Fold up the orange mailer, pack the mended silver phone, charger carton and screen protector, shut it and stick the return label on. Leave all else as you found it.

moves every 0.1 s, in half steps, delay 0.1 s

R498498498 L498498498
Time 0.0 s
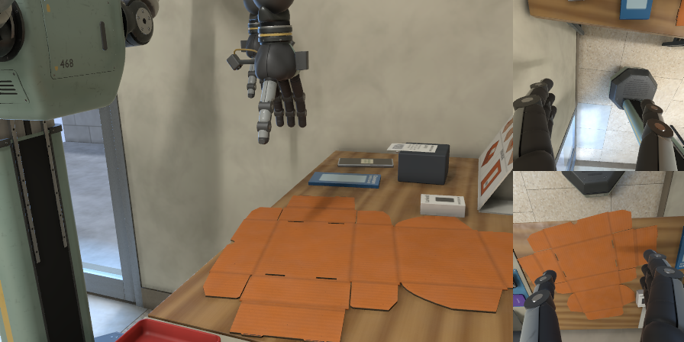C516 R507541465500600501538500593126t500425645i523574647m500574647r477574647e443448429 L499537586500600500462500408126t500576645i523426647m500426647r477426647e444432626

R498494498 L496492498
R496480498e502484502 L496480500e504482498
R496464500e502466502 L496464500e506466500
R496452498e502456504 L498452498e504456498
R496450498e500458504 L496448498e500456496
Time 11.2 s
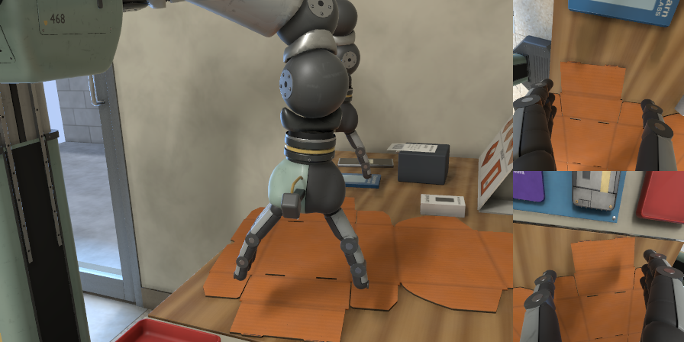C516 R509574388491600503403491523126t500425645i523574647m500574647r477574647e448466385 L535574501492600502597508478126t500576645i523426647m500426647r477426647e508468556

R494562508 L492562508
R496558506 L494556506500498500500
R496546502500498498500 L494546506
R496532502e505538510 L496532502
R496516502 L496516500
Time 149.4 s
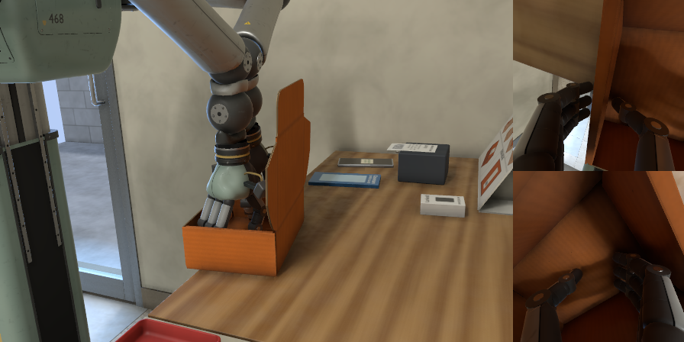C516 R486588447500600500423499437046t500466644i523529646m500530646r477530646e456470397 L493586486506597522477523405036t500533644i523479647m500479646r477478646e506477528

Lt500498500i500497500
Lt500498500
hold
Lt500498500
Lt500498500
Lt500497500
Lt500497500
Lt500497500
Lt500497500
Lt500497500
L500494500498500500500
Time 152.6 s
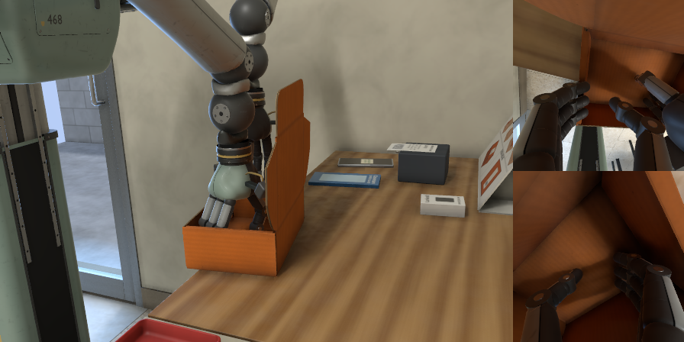C516 R488588447499600500420499439047t500466644i523531646m500532646r477532646e456470398 L495570477499600493477493403030t500525645i523479646m500478646r477477646e509467547

R533512488500510498500t500499500r500499500 L548508497498510502500i500494502
R529512488498510498500i500501500 L542508500500508500500i500493502m500494501r500496501
R518512491i500501500 L528508500m500493501
Rr500499500 L512508503500502500500i500492502
Rt500501500m500499500
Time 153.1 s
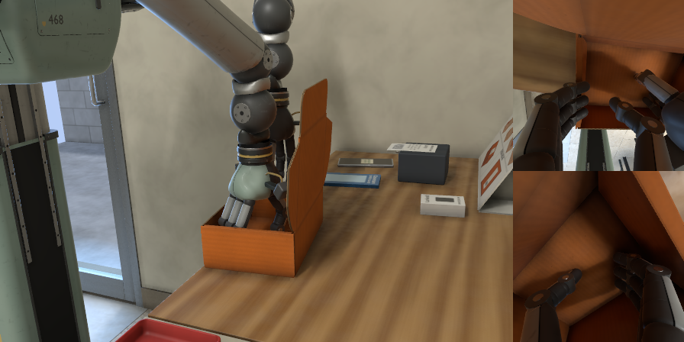C516 R495588445499600500417499445047t500466644i523530646m500531646r477532646e457471400 L504570475498600493471492405031t500525645i523478647m500477646r477477647e509467546

Rt500502500i500499500r500498500 Li500492501r500496501
R500510494t500503500 L504508506i500492501m500493501r500496501 B501500500
Li500491501 B507500500
B517500500
R502510494500500500500t500502500 B528500500
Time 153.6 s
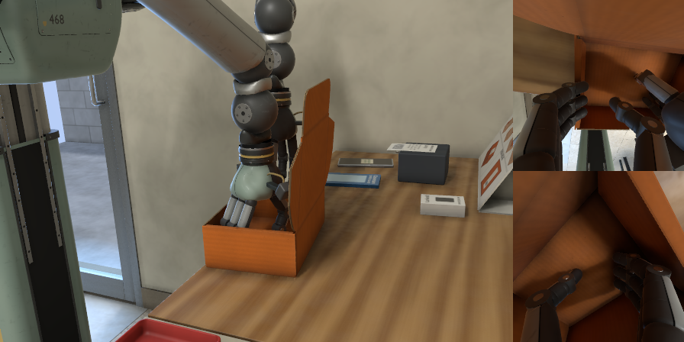C516 R498588444500600500417500445045t500467644i523529646m500529646r477530646e461471399 L506570474498600492470492405033t500525645i523476647m500475647r477475647e512467545

Rt500500501i500501500m500501500 B537500500
Rr500501501 Lm500497501 B544500500
Rt500499501i500502501 Lr500501499 B546500500
Rt500498501m500502501r500502501 Li500495501m500498501r500502499 B543500499
Lr500502499 B536500499
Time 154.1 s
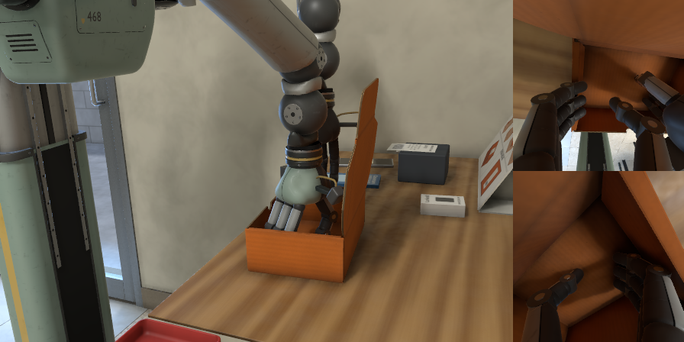C516 R520588436499600501417500445044t500468644i523529646m500530646r477530646e481471390 L529571465498600492470492405034t500525645i523475647m500474647r477474647e532467537

Lm500499501 B527500500
Li500495501r500501500 B515500500
Rt500497500 Lm500499501
Li500496501
hold
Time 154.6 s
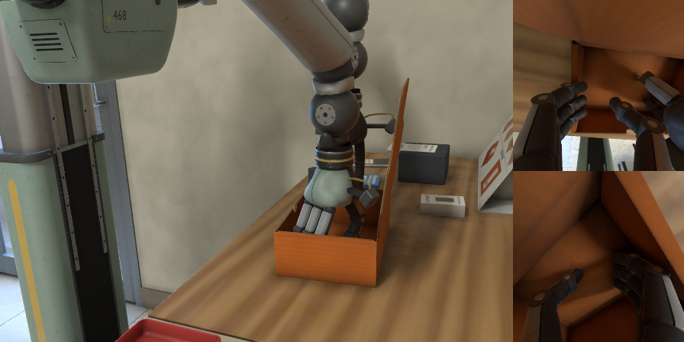C516 R526588433500600500417500445045t500467644i523529646m500530646r477529646e488471388 L535571463498600492470492405033t500525645i523475647m500475647r477476647e539467534

Lm500499500
hold
hold
R494482500500498500500 L490480503502498500500t500504500i500493501m500496500r500497500
R490466503500496500500 L482462507502492500500t500507500i500488500m500491499r500493500
R488456505502496498500t500500501i500503500r500502500 L483460517506482500500t500510500i500488499m500490499r500490500
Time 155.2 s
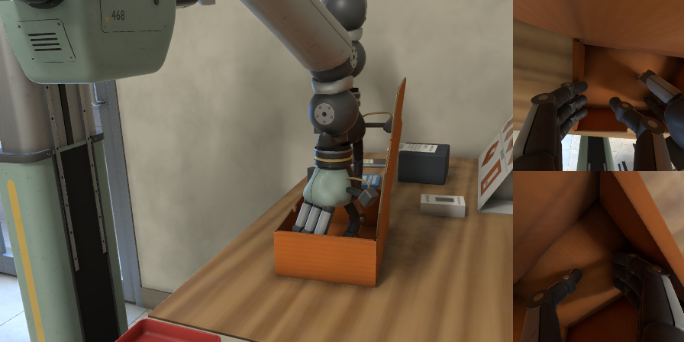C516 R526586433499600500417499444047t500466644i523530647m500531647r477531647e487469387 L534568463498600493471493404036t500527645i523471647m500473647r477475647e539465535

R484454503500496498500m500501500 L488470531510474499500t500512500m500490499r500489500
R486452503i500501500 L499480548510476499500t500513500i500493499m500490500r500488500
R488452501 L514488565506488500500t500513500i500492500m500489500r500488500
R488456497 L529496584502502500500t500513500i500490500m500489500r500488500
R488462493 L536500594498512500500t500513500i500489500m500488500r500488500
